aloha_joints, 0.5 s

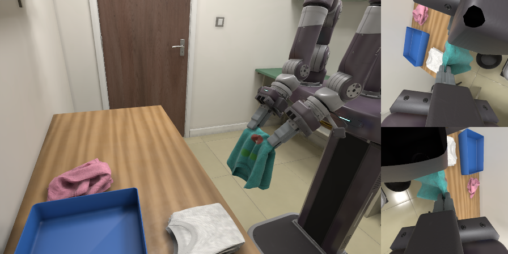R joints -33 4 44 114 34 -26 -95, 433 -14 1009, 65 12 -75, 76 -3 65, 6. L joints -16 8 34 127 0 -32 -73, 433 83 1009, 64 -19 -74, -76 -8 -64, 4. Torso joints 763. Base. Camera 875 503 1326, -36 -82 -45, -93 37 5
[-0.281, 0.147, 0.602, 2.222, -0.009, -0.567, -1.278, 0.04, -0.570, 0.078, 0.765, 1.990, 0.601, -0.451, -1.656, 0.06, 0.763, 0.000, 0.000, 0.000]

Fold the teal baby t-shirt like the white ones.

[-0.290, 0.147, 0.601, 2.220, 0.006, -0.566, -1.283, 0.02, -0.563, 0.071, 0.772, 1.991, 0.586, -0.451, -1.646, 0.08, 0.763, 0.000, 0.094, 0.002]
